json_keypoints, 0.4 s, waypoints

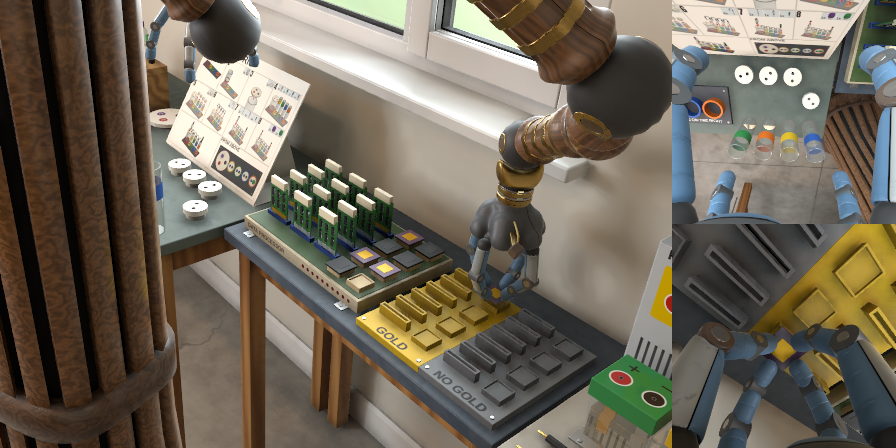R 566 -378 29, 0 1 -100, 31 95 0, 27, tips 0 -24 176, 25 -1 178, 0 23 177, -24 -1 178. L 597 345 297, 3 2 -100, 49 -87 0, 195, tips 0 110 179, 110 0 179, 0 -110 179, -110 0 179. Base. Camera -545 -709 791, 74 45 -50, 55 -84 5
{"right": {"points": [566.8, -379.1, 148.5, 559.0, -400.5, 28.4, 573.7, -356.0, 28.6], "thumb": [0.0, -23.9, 176.2], "index": [24.5, -0.7, 177.7], "middle": [-0.3, 22.5, 176.8], "ring": [-24.4, -0.7, 177.7]}, "left": {"points": [593.5, 343.4, 417.1, 649.6, 251.4, 297.2, 544.8, 439.6, 297.3], "thumb": [0.0, 109.8, 178.8], "index": [109.8, 0.0, 178.8], "middle": [0.0, -109.8, 178.8], "ring": [-109.8, 0.1, 178.8]}, "base": [0.0, 0.0, 0.000]}

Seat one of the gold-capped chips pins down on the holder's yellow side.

{"right": {"points": [568.4, -382.2, 142.0, 563.0, -397.6, 22.1, 573.0, -367.5, 21.9], "thumb": [0.0, -22.7, 175.5], "index": [16.1, 0.3, 173.8], "middle": [-0.1, 16.4, 174.2], "ring": [-17.2, 0.4, 174.6]}, "left": {"points": [592.9, 344.9, 416.9, 649.0, 252.5, 297.3, 544.2, 440.7, 296.7]}, "base": [0.1, -0.1, 0.000]}
